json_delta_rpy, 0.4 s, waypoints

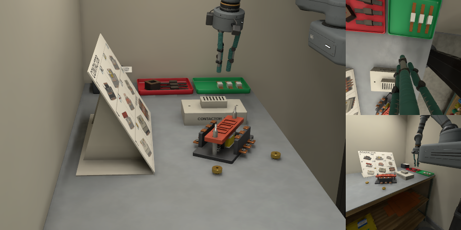R 405 -166 978, 4 -13 -99, -66 -75 7, 26. Base. Camera 722 1446 1427, -9 -93 -36, -100 9 1

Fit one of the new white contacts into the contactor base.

{"arm": {"position": {"x": -22.4, "y": -155.9, "z": -45.7}, "rotation": {"roll": -3.9, "pitch": -1.6, "yaw": -16.7}}}
